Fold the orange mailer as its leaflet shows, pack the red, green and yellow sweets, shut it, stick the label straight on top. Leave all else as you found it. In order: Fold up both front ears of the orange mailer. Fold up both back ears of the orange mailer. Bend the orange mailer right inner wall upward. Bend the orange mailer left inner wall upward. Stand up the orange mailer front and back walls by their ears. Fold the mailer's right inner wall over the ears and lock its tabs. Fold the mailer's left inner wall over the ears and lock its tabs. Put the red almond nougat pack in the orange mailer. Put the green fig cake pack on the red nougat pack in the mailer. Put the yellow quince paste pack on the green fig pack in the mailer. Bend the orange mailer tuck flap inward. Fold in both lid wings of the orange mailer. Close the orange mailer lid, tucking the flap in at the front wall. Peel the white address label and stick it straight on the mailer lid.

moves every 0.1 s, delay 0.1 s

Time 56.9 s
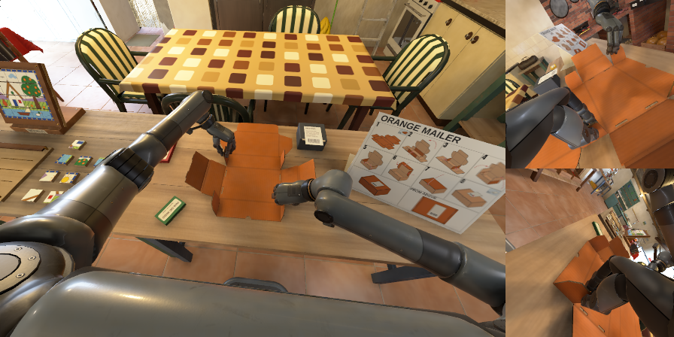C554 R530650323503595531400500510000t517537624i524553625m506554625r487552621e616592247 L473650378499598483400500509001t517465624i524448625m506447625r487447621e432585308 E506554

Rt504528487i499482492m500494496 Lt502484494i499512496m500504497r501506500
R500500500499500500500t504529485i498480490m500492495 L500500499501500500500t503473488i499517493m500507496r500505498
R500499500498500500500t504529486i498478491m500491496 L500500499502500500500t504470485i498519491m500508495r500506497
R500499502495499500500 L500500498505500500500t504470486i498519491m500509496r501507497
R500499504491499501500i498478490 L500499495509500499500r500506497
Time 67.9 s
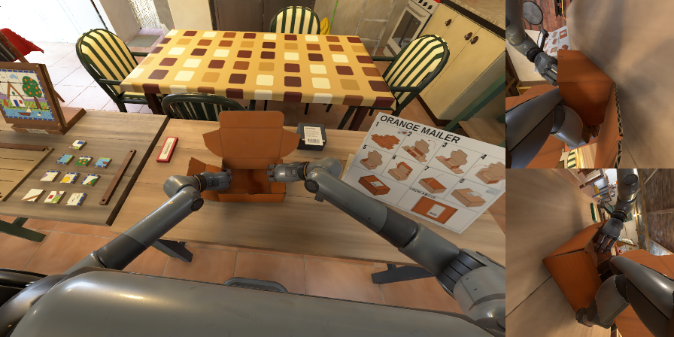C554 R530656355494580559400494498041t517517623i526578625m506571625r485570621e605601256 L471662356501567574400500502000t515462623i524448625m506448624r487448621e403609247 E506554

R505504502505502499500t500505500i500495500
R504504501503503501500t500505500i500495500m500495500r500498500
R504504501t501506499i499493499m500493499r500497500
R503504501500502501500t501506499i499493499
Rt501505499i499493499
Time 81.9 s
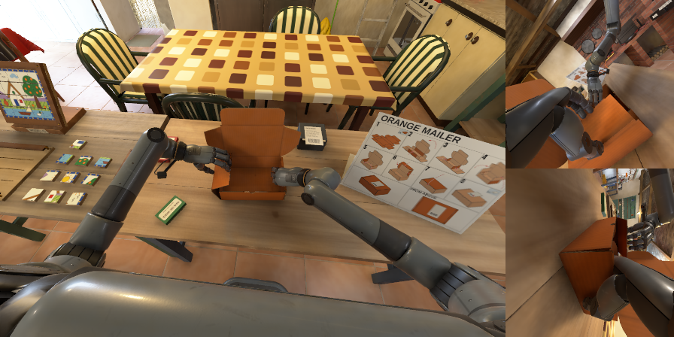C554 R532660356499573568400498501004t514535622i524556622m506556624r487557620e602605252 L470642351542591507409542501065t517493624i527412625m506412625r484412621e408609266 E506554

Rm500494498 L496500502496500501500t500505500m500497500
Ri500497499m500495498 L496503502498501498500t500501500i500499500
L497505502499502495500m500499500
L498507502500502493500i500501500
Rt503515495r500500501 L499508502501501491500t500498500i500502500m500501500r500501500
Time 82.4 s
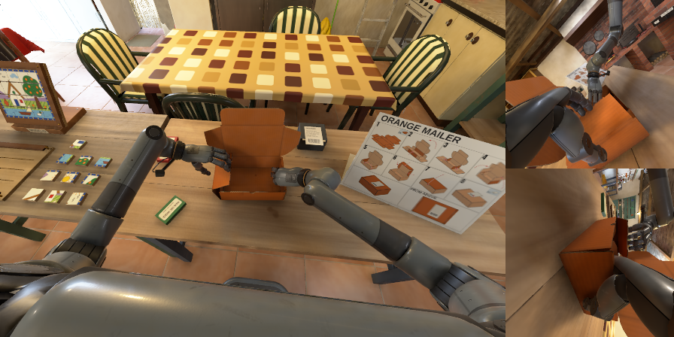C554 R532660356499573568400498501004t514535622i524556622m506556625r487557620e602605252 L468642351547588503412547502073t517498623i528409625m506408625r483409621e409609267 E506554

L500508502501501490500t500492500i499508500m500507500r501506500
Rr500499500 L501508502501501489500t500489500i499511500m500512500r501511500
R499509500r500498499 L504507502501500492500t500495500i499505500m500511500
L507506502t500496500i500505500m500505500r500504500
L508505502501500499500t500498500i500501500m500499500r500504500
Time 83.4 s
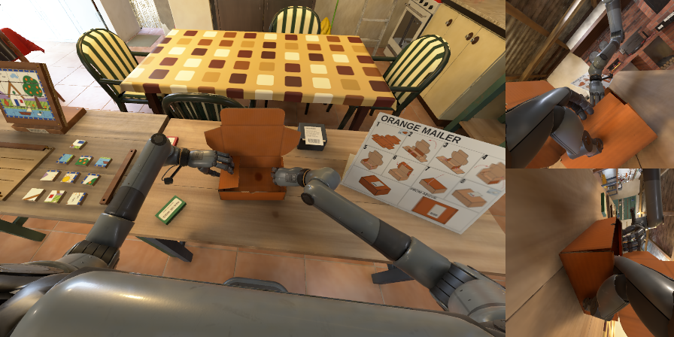C554 R532660357500573568400498501004t514535622i524556622m506556624r487557621e602605253 L474647352554584509416553506047t517483624i527420625m506420625r485423621e414612267 E506554

L505506503504499509500t500496499m500503499r500504499
L505505503503499506500t500495499i500505499
L504504502502499504500t499497500i500503500m500501500
Lt499498500i500501500
Lt499499500
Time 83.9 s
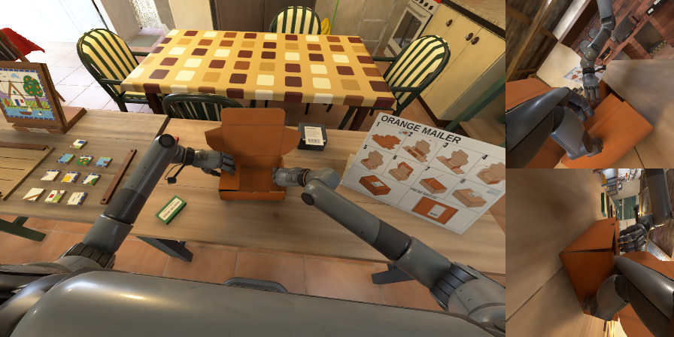C554 R532660357500573568400499501005t513535622i524556622m506556624r487557621e603605253 L475648353544589515410543507044t518483623i526424625m506423624r485427621e412612265 E506554

Rt504516494 Lt499499500i500499500m500499500
Lt499500500
L502504503501500501500
Rt504516495 L502504503503499504500
L503506504505498508500
L504507505508497511500t500499500
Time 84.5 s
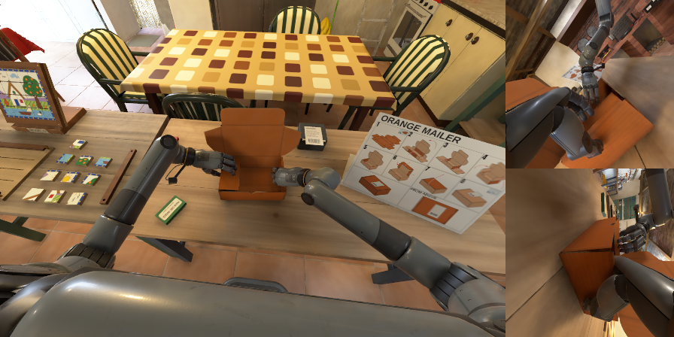C554 R532660357500573568400498501005t514535622i524556622m506556624r487557620e602605253 L475649353540590518408539507047t517485623i526422625m506422624r485427621e412612265 E506554

L505508505511497513500
L504508505512496513500t500497500
L502510505513496512500t500491499i500503500m500502500
L500511505514496510500
L498510504514497507500i500503500
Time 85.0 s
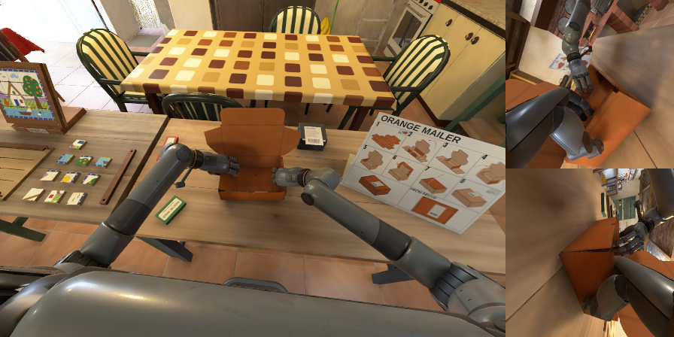C554 R532660357500573568400498501005t514535622i524556622m506556624r487557620e602605253 L476653356517591539401516506045t517484623i526422625m506423624r485427621e411613259 E506554

L496510504513497506500t500492500i500505500m500502500r500502500
L495510504512497504500t500493500i500506500m500502500
L494509504510498503500t500493499i500507499m500503499r500503500
L494508503508499502500t500492499i500507499m500504500r500503500
L493507503507498501500t500492499i499507499m500505500r500503500
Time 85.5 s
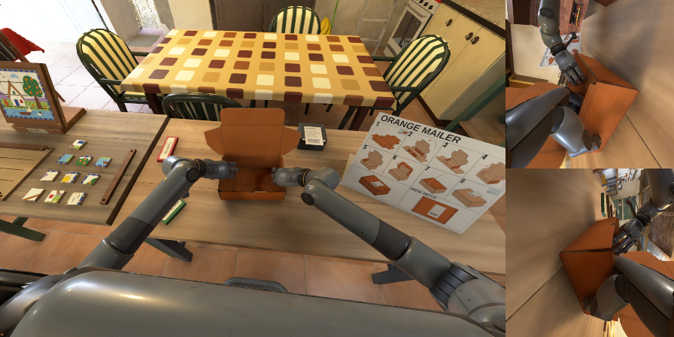C554 R532660357499573568400498501004t514535622i524556622m506556624r487557620e602605253 L473657357507581558400506504031t517475623i526427624m506426624r485430621e411614251 E506554

L494505502505498500500t501493499i499507499m500504500r500503500
L494505501503498500500t501493498i499509498m500504499r500503500
L495505501502498499500t501493498i499512498m500504499r500503500
L496504501500498499500t501493498m500504499
L497504501499498499500t501493498i499513497r500502500
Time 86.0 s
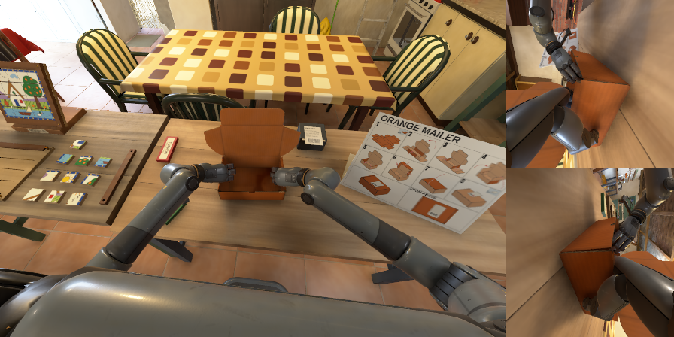C554 R532660357499573568400498501004t514535622i524556622m506556624r487557621e602605253 L471658357506576565400507502020t517467621i526429624m506432624r486434620e411615247 E506554

L498503501t502492498i499513497m500504499
L499503501t502490498i499513497m500504499r500502500
L500503501t502489497i499514497m500505499
Lt503487496i499514497
L499503501500500500500t503486496i499515497m500505499r500502500
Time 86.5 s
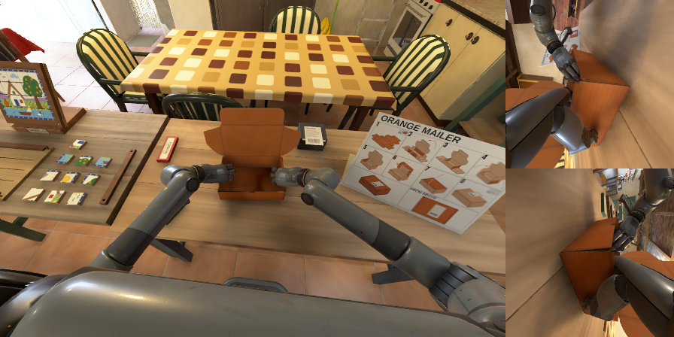C554 R532660357499573568400498501004t514535622i524556622m506556624r487557621e602605253 L472658357506576565400508500018t516467622i525432624m506434624r486437621e412615247 E506554

L499504501501500499500t504484495i499515496m500506499
L499504501501500498500t504483494i499516495
L499505501501499497500t504481494i499516495m500507498r500503499
L499505501501499497500
L499505501501500498500t505480493i499517495m500507497
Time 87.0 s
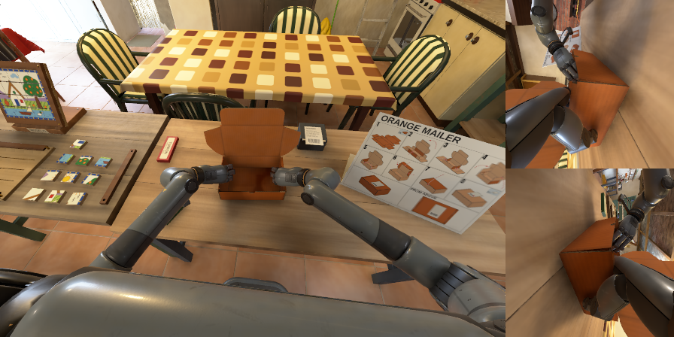C554 R532660357499573568400498501005t514535622i524556622m506556624r487557621e602605253 L471659357508574567401511500015t515466622i525434624m506435624r486437621e412615245 E506554

L499505502501500498500t506479492r500504499
L500505502500500498500
L500505502500500498500t507478491i499517494m500508497
Rt504516494i500498499m500496498
hold
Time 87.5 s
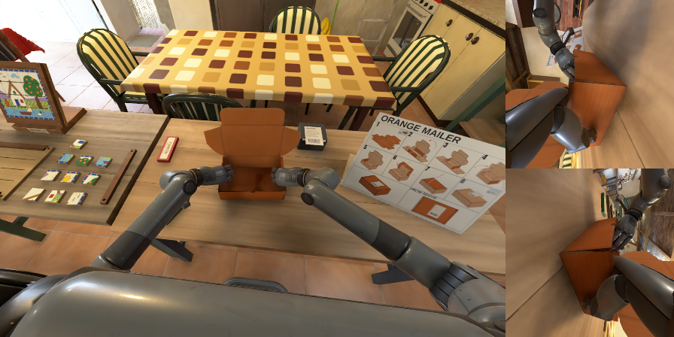C554 R532660357499573568400498501005t514535622i524556622m506556624r487557621e602605253 L471659357510572569401514500013t515465621i525435624m506436624r486437621e411615245 E506554

Lt508478491r500506498
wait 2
L501505502
L501506502
L501508502
L501510502
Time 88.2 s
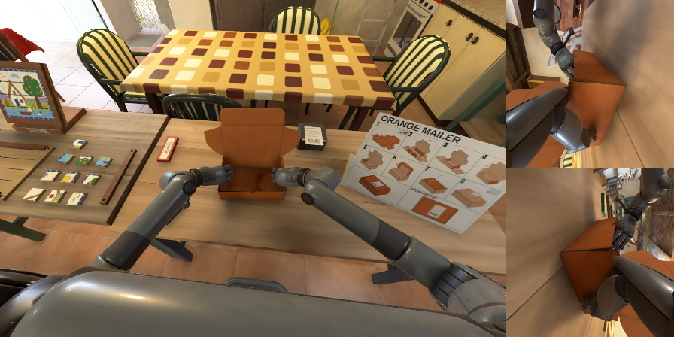C554 R532660357500573568400499501005t514535622i524556622m506556624r487557621e602605253 L471659357510572569401514500012t515464621i525436624m506436624r486437621e411615245 E506554

Rm500496499 L501512502
L501514502t509479492
L501516501t505479492r500504499
Rm500495498 L502517501
L502518501
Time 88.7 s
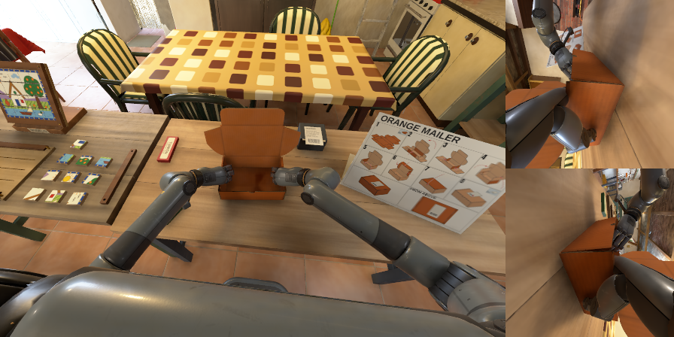C554 R532660357500573568400499501005t514535622i524557622m506557625r487557621e602605254 L471660358510571569401514500008t513463621i525439623m506438623r486438621e411615246 E506554

L502518502t507479492
L502518502r500504499
Li499510496
hold
hold
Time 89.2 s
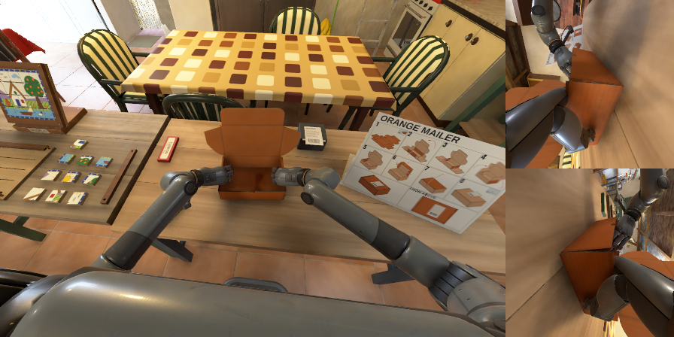C554 R532660358500573568400499501005t514535622i524557622m506556625r487557621e602605254 L471660358509573568401514498006t512463620i525442622m506440623r486439621e412615246 E506554

hold
L502515501m500503499
L502513501
L502509501
L502505501
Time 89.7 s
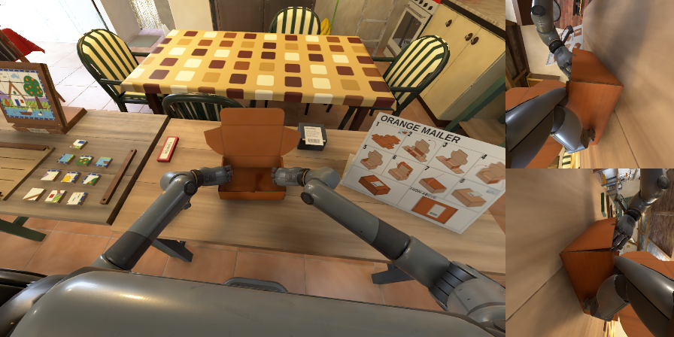C554 R532660357500573568400499501005t514535622i524557622m506556625r487557621e602605253 L471660357509573568401513498006t512463620i525442623m506440623r486439621e412615245 E506554

L502502502
L502500502
L503499501
L503499501r500504499
hold
Lt505479491
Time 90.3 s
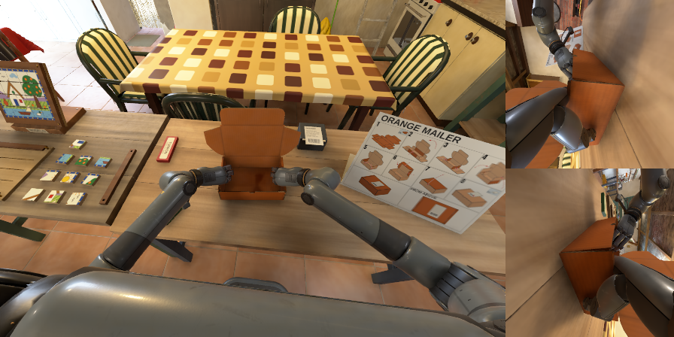C554 R532660357500573568400499501005t514535622i524556622m506556625r487557621e603605252 L471660357509573568401513499006t513463621i525442623m506440623r486439621e411614245 E506554

hold
Lr500505498
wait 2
Lt503489496i500505498m500502499r500502499
L503499502499501500500t500499500i500500501m500501500r500500501
L504499502499501501500t500501500i500499500m500499500r500499500
L504499502498500502500t500501500i500499500m500498500r500498500
L504499502498500502500t500500499i500499499m500497500r500497500
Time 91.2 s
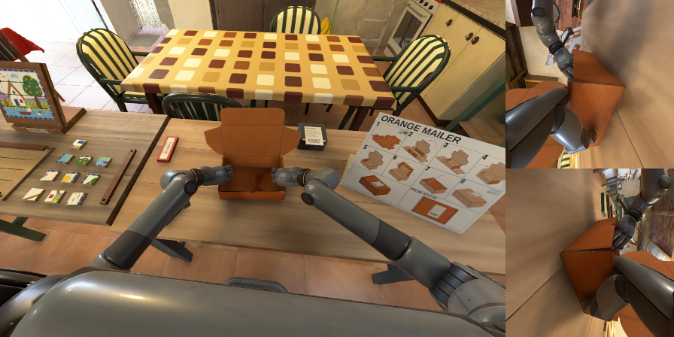C554 R532660357500573568400499501005t514535622i524556622m506556625r487557621e602605253 L472659357508574567401511499012t513467622i525439624m506438623r486438621e412615245 E506554

L504500502498501502500t504504502i500497501m500501501r500504500
L503500502498501502500i500497501
L502500502498500502500t503502501i500497501m500503501r501506500
L501501501498500501500t501499500i500499500m500499500r500502500
L499502501t501487497i499506498m500502499
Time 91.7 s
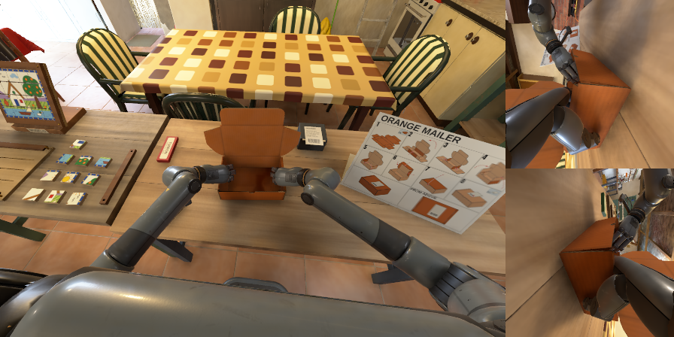C554 R532660357500573568400498501005t514535622i524557622m506556625r487557621e602605253 L473659357506576565400508500021t516474624i525435625m506438625r486442622e412615247 E506554

Lt503475492i499513496m500505497
Lt504468488i499517495m500508497r500502499
L500501501t504473489i499512496m500507497r500504498
Ri500498500 L501500501t505474489i499511496m500507497r501508497
L501500501t505475490
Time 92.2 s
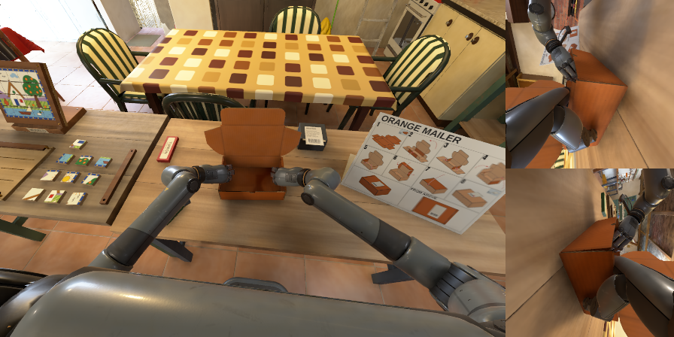C554 R532660357500573568400499501005t514535622i524557622m506556625r487557620e602605252 L471659357505576564400507500007t515465622i525442623m506441623r486441621e412615247 E506554

hold
L500500501500500500500
hold
L500500501501500499500t505476490
L500501501501500498500
Ri500497499 L500502501501499497500
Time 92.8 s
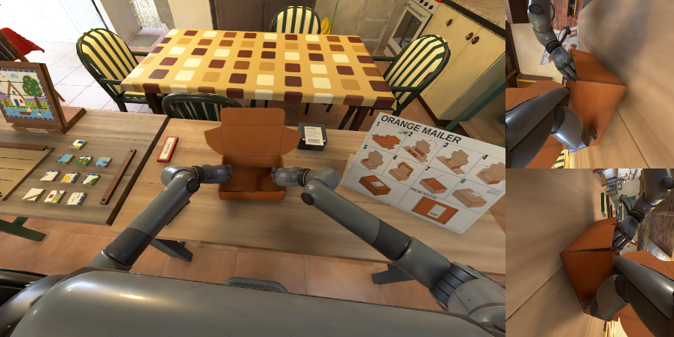C554 R532660357500573568400498501005t514535622i524557623m506556625r487557620e602605253 L471659357506576565400508500006t515465622i525442623m506441623r486442621e411614247 E506554

L500502501502499497500
L501502501502500497500
L501502501502500497500
L501503501501499497500r501509496
L501503501501499498500e504501496
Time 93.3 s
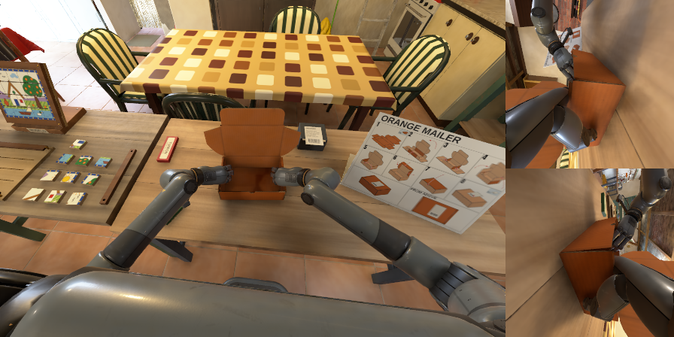C554 R532660357500573568400499501005t514535622i524556623m506556625r487557620e602605253 L471660357509573567401512500006t515465622i524443623m506441623r486441622e411614246 E506554

Le503501497
L501503501500500498500
hold
Lt506476490i499508497r501510495
hold
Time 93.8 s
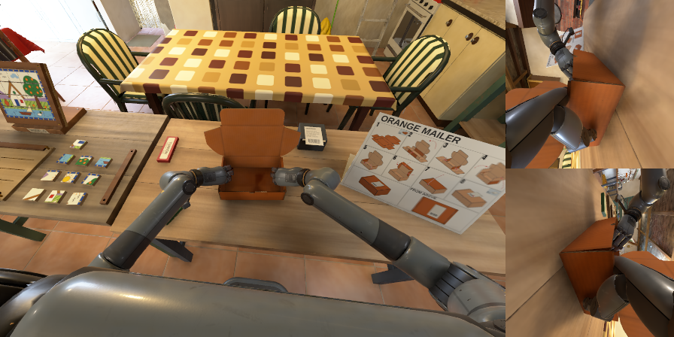C554 R532660357500573568400499501005t514535622i524556623m506556625r487557620e602605253 L471660357510573568401514500006t514465622i524443623m506441623r486441622e411614245 E506554

hold
L501504501t506479492i500507498m500506498r501509496
L501506501t506481493i500505498m500505498
L501510501t506483494
L501514501t505484494i500504498m500505498
L501518501t505485495i500503499
L501520501499500500500t505484495i500505499m500503499r500504498
L501521501t505484495
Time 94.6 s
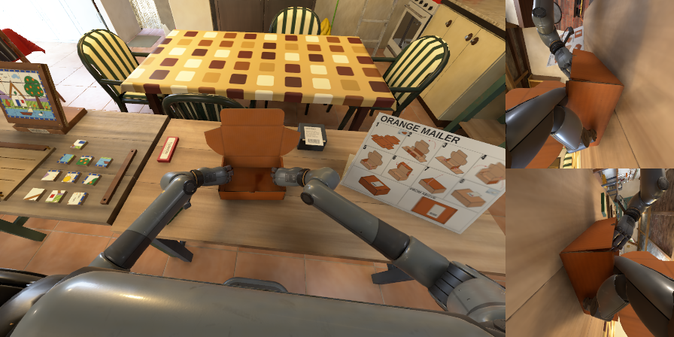C554 R532660358500573568400499501005t514535622i524556623m506556625r487557621e602605254 L471661358510572568401514499005t514465622i524445622m506443623r486441621e411615246 E506554

Li500503499r500503499
Lt505485495r500503499
hold
hold
L501519501
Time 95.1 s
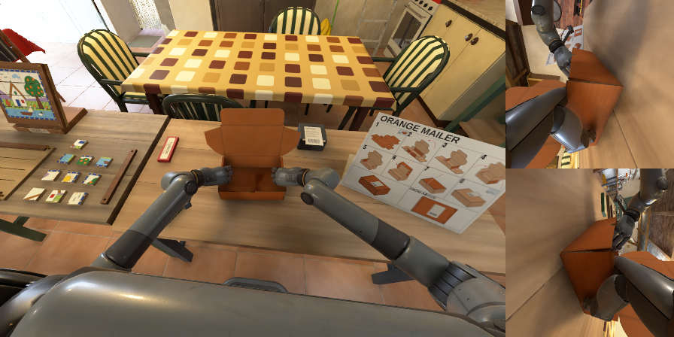C554 R532660358500573568400498501005t514535622i524556623m506556625r487557621e602605254 L471661358509573568401514498005t512465621i524445622m506443623r486441621e412615247 E506554

Lt506485496
hold
Rt503512496i500498499m500497499 Lt505489497i500502499r500502499
R500508500t501504499i500499500m500499500r500499500 L501517501t502496499i500501500m500501500r500501500
Rt500499500i500501500m500501500r500501500 L501515501t500500499i500499500m500499500r500499500
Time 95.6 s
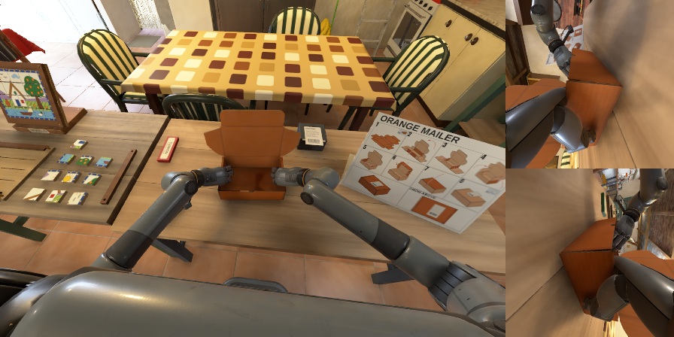C554 R532660357500573568400498501005t513535622i524557623m506557625r487557621e602605254 L471662358509573567401514498006t512466622i524445622m506443623r486441621e412615246 E506554

R500506500t500499500m500501500r500502500 L501512501t500501500i500498500m500498500r500498500
R500504500t500499500i500502500m500502500r500503500 L500509501t501501500i500497500m500497500r500497500
R499502500t501498500i500503500m500503500r500503500 L500505501t501501500i500497500m500497500r500497500
R499499500t501495500i501507501m500507500r499507500 L499500501t502505500i501493501m500493500r499493500
R500490499t503487501i501514502m500515500r499509500 L499490499t504513501i501486502m500487501r499487500e500499494
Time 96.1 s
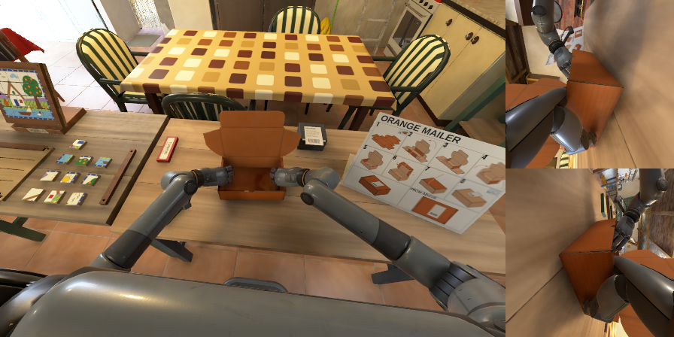C554 R531660356499574567400498501014t514530622i525561623m506561625r486562621e602605252 L472661357510574567401514499014t512470622i525441622m506438623r486436621e411614245 E506554

R501479497t503495501i501506501m500506500r500505500 L498479498t504505501i501494502m500495501r500496500
R502466495t502493501i501508501m500507500r499507500 L498465495t503506501i501492501m500493501r500495500
R503457494t501492500i501510500m500508499r499510500 L497457493t501508501i501490501m500491501r499492500
R503454496t501486500i501516500m500514499r499512501 L496454495t501514500i502484500m500485500r499486500e492495497
R502456498m500513500r499513500 L497456497m500488500r499488500e494496500
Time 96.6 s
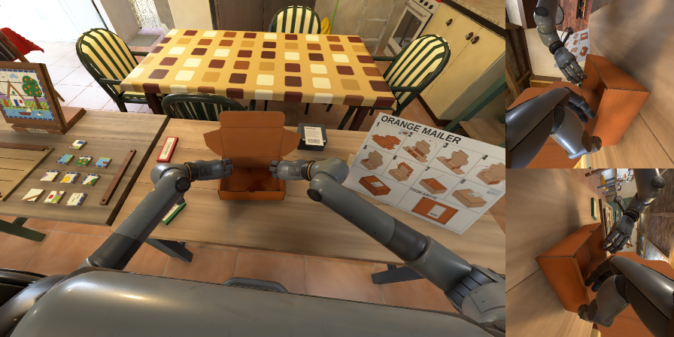C554 R532641354499573568400499501045t517516623i526578625m506577624r485576621e608600251 L470642354510573568401514500046t516484624i526423625m506422625r485422621e408613242 E506554

R501467500i501506500 L499466499i501493500e495497503
R501478501 L500478500t500502500r500498500e497498503
R500489500 L500490500
hold
hold
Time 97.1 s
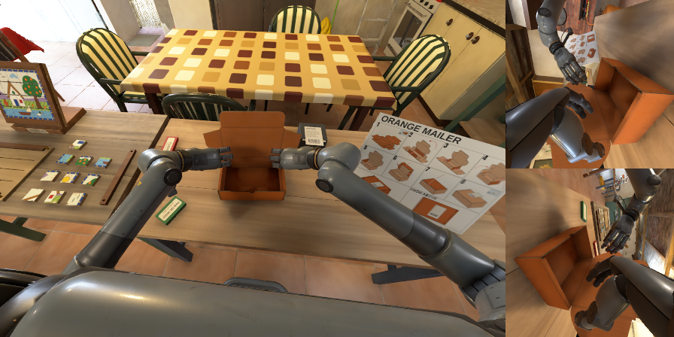C554 R533630353499574568400498501059t517509623i527584625m506585625r484585621e611597252 L470631354510573568401514500059t517491623i527416625m506415624r484415621e406612243 E506554

hold
hold
hold
R501501499
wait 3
B500500498
B500500494
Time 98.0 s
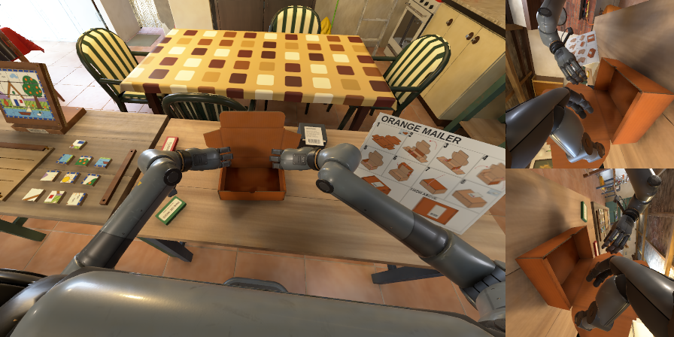C554 R533631353499574568400498501059t517509623i527584625m506585625r484585621e611597251 L470632354510573568401514500059t517491623i527416625m506415624r484415621e406612243 E506554

B500500486
B500500478
R501500500 L501500500 B499500471
B499500465
R501500499 B499500458
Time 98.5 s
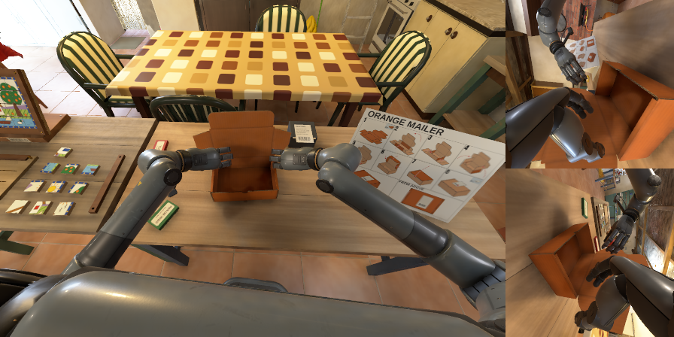C554 R533631353499574568400498501059t517509623i527584625m506585625r484585621e611597251 L470632354510573568401514500059t517491623i527416625m506415624r484415621e407612243 E506554

R501500499 L501500500 B499500452
B499500447
B499500442
B499500437
R501500500 B499500432
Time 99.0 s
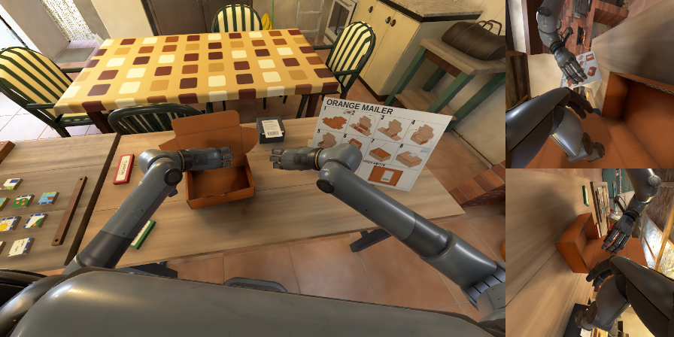C554 R533631353499574568400498501059t517509623i527584625m506585625r484585621e611597251 L470632354510573568401514500059t517491623i527416625m506415624r484415621e407612243 E506554

L501499500 B499500428
L501499500500501500500 B499500424
B499500421
B498500419
B498500417
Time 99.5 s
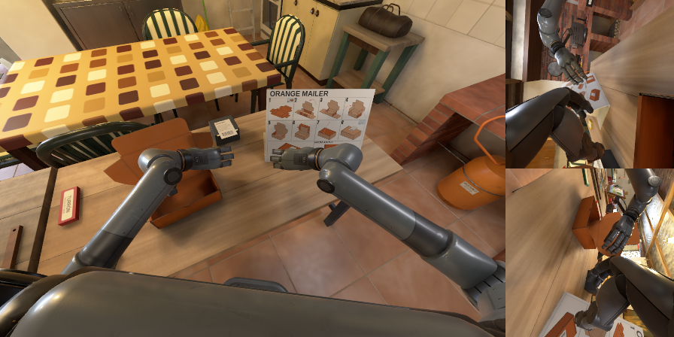C554 R533631353499574568400498501059t517509623i527584625m506585625r484585621e611597251 L471632354511573568401514501059t517491623i527416625m506415624r484415621e406612243 E506554

L500500499 B499500416
B499500415
B498500415
B498500415
B499500416
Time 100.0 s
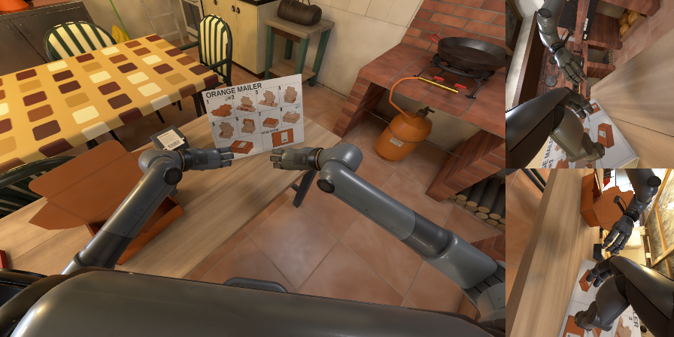C554 R533631353499574568400498501059t517509623i527584625m506585625r484585621e611597251 L471632354511573568401514501059t517491623i527416625m506415624r484415621e406612243 E506554

B499500419
B498500421
B498500424
B499500428
B499500433
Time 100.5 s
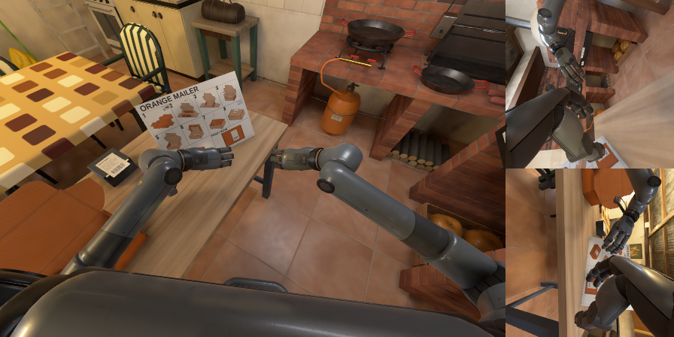C554 R533631353499574568400498501059t517509623i527584625m506585625r484585621e611597251 L471632354511573568401514501059t517491623i527416625m506415624r484415621e406612244 E506554

B499500438
L499500500 B499500442
B499500448
B499500454
R499500500 B499500460
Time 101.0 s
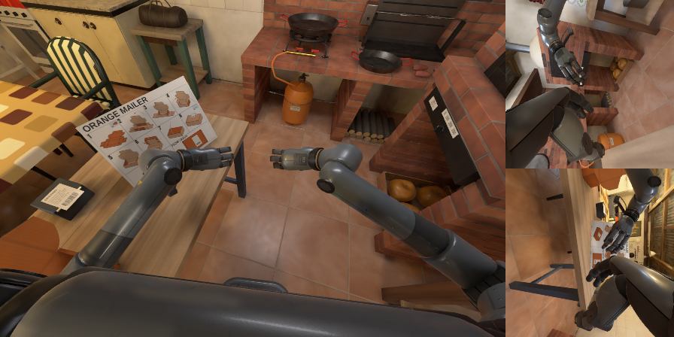C554 R533631353499574568400498501059t517509623i527584625m506585625r484585621e611597251 L470632354511573568401514501059t517491623i527416625m506415624r484415621e406612243 E506554

L499500500 B499500466
R499500500 B500500473
B500500481
R499500500 L499500500 B500500488
L499500499500499500500
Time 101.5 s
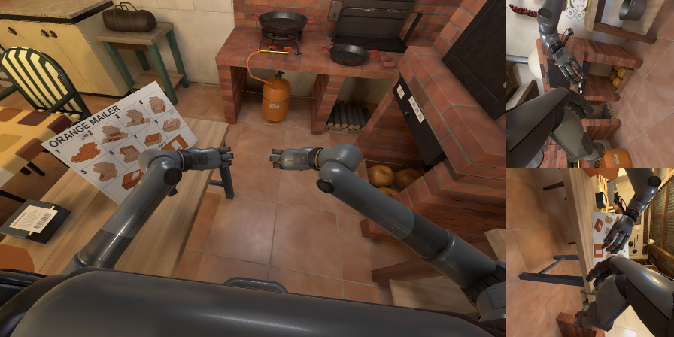C554 R533631353499574568400498501059t517509623i527584625m506585625r484585621e611597251 L470632354511573568401514501059t517491623i527416625m506415624r484415621e406611243 E506554

L499500499 B496500500
B489500505
B479500510
B470500515
B462499519
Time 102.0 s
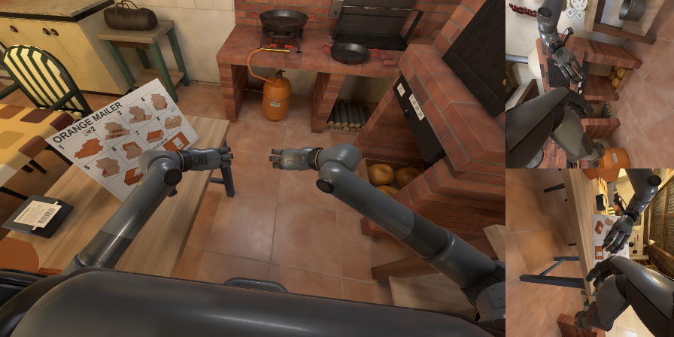C554 R533631353499574568400498501059t517509623i527584625m506585625r484585621e611597250 L470632353510573568401514500059t517491623i527416625m506415624r484415621e406611242 E506554

B455499522
R499499499 L499499499 B448499524
B442499525
B437498528
B433498530
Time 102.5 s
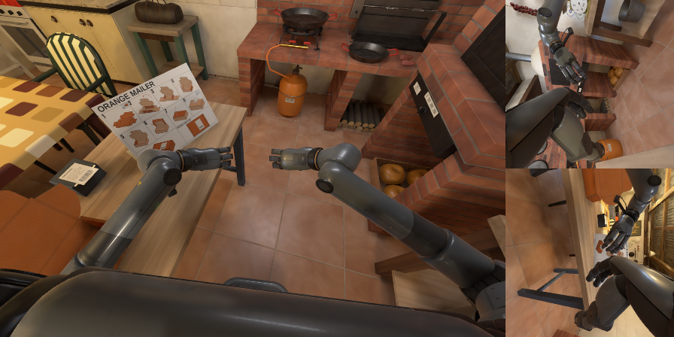C554 R533631353499574568400498501059t517509623i527584625m506585625r484585621e611597251 L470632353510573568401514500059t517491623i527416625m506415624r484415621e406611242 E506554

B432498530
B431498530
B431498531
B433498530
R500500500 B436498529
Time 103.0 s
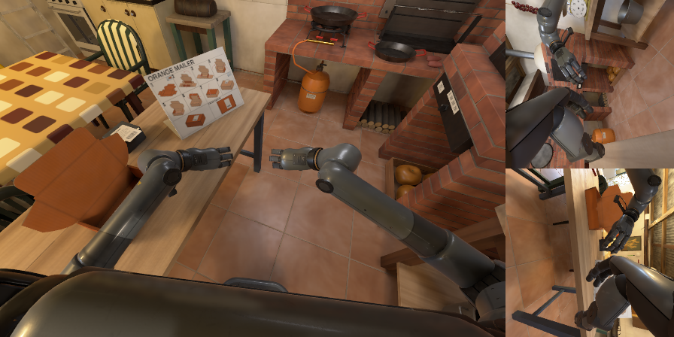C554 R533631353499573568400499501059t517509623i527584625m506585625r484585621e611597252 L470632354510573568401514500059t517491623i527416625m506415624r484415621e406611243 E506554

B440498527
B445498524
B451499521
B458499517
R502501501 B466499515
